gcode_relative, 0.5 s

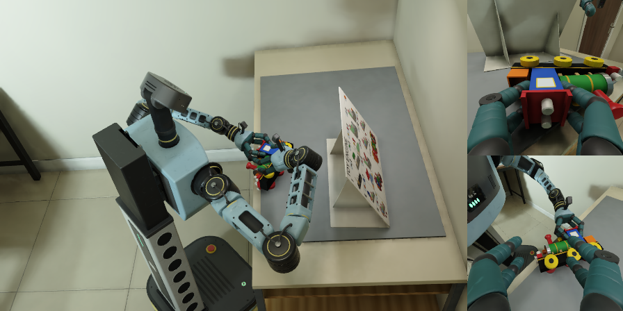R 308 -168 969, -6 83 -56, 100 7 0, 68, tips 19 -42 131, 19 42 131, -19 42 131, -19 -43 131. L 402 -35 826, 27 -95 -19, -96 -28 3, 38, tips 19 27 131, 19 -27 130, -19 -27 131, -19 27 131. Base. Camera -373 -1099 2213, 35 59 -72, 78 -61 -13

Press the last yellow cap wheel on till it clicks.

T1 G91 G1 X-27.5 Y-59.1 Z91.1 A0.0 B0.0 C0.0 S70.1
T2 G91 G1 X9.7 Y-2.4 Z27.9 A4.0 B1.3 C-1.0 S22.8
